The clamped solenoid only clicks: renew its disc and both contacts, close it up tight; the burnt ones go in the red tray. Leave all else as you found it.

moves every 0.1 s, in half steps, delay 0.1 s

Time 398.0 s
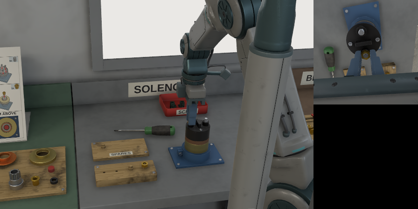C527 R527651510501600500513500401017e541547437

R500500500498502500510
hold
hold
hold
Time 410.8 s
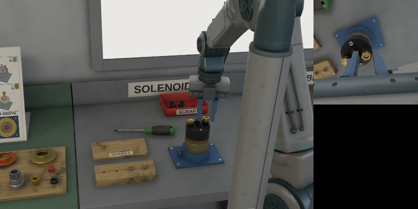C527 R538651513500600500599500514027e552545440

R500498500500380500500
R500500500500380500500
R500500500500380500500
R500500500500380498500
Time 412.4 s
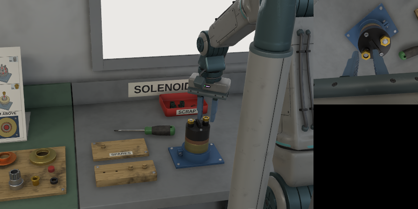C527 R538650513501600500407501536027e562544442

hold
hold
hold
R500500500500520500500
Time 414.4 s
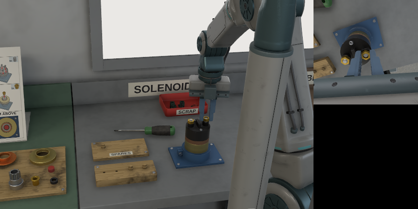C527 R538650513500600499597499476016e551545440

R500500500500620500500
R500500500500620500500
R500500500502620500500e475504492
R500500500502620500500
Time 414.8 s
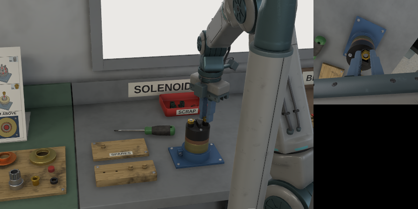C527 R538650513500600500539499408016e547546439

R500500500500620500500
R500500500500620500500
R500500500500620500500
R500500500500616500500
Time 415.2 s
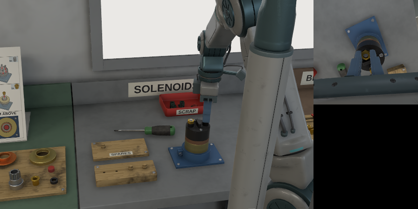C527 R538650513500600499468499405016e542547438

R500500500500608500500
R500500500502580500500
R500500500502542500500
hold
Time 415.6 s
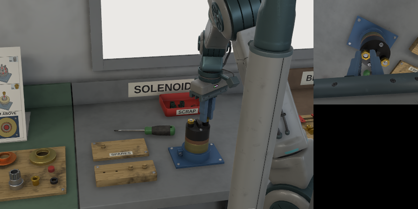C527 R538650513500600500422500438016e538548437

hold
hold
R500500500500498500511
hold
hold
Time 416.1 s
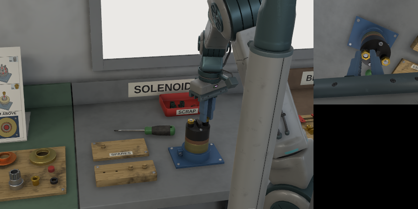C527 R538650513500600500422500437028e538548437

R500500500
R500500500500480500500
R500500500500446500500
R500500500500412500500
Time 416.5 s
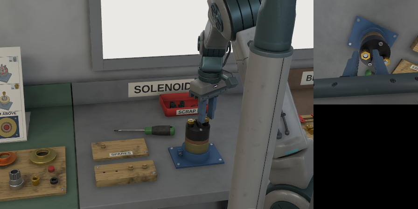C527 R538651513500600500433500426027e539547437

R500500500500392500500
R500500500500382500500
R502500500500380500500
R500498500500380500500
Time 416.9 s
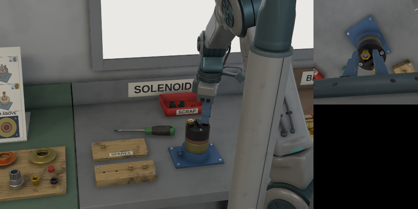C527 R538651513500600500494500400027e545546438

R500498500500380500500
R500500500500380500500
R500500500500380500500e513498504
R500500500500380500500
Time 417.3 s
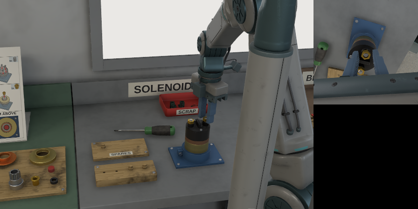C527 R538651513500600500570500428027e549545439

R500500500500380498500
R502500500500380498500
R500500500500380500500
R500500500500380500500
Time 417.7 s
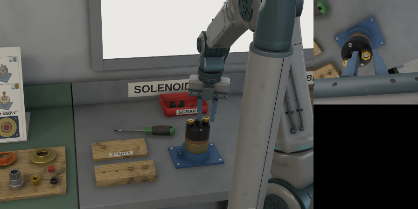C527 R538650513500600500600500503027e553545440

R500500500500380500500
R500500500500380500500
R500500500500380500500
R502500500500380498500
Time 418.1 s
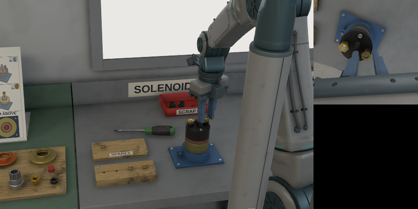C527 R538651513500600500565500576027e556544441

R500498500500380498500
R500498500500380500500
R500500500500380500500
R502500500500380500500
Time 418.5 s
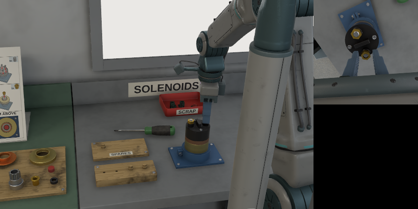C527 R538650513500600500478500597027e559544442

R500500500500380500500e508500501
R500500500500384500500
R500500500500394500500
R502500500500420500500
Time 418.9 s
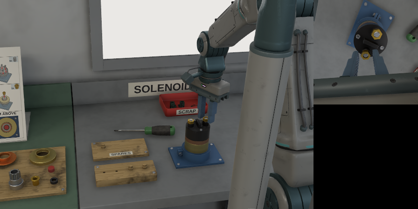C527 R538650513500600500415500552027e561544442

R502500500500458500500
hold
hold
R500500500500502500473
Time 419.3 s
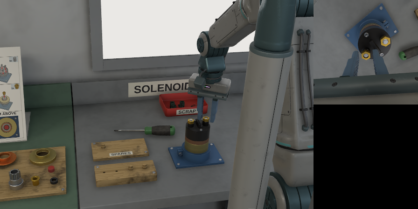C527 R538650513500600500407500536027e562544443

hold
hold
hold
R500500500500520500500
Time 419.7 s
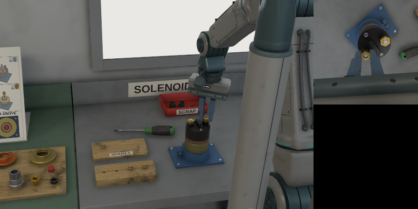C527 R538650513500600500407500536016e562544443

R500500500500556500500
R500500500500588500500
R500500500500608500500
R500500500500616500500
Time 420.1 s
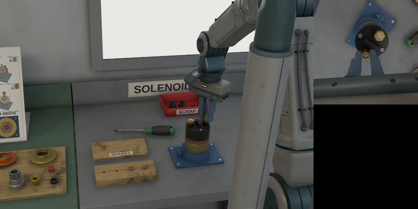C527 R538651513500600500437501578016e560544442

R500500500500620500500
R500500500500620500500
R500500500500620500500
R500500500500620500500
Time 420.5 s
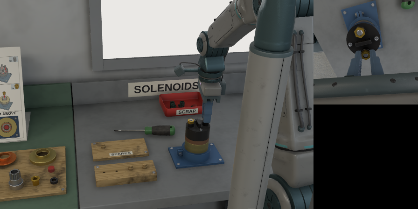C527 R538651513500600499525500597016e558545442

R500500500500620500500
R500500500500620500500e479500493
R500500500500620500500
R500500500500620500500
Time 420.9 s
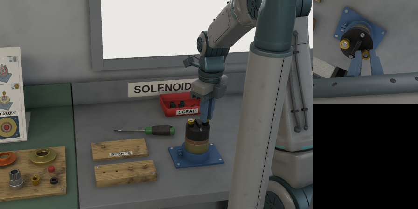C527 R538651513500600499583500556016e554545441

R500500500500622500500
R500500500502620500500
R500500500502620500500
R500500500500620500500
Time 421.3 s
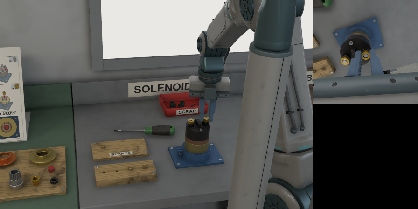C527 R538651513500600500597500476016e551545440

R500500500500620500500
R500500500500620500500
R500500500500620500500
R500500500500620500500e473504492
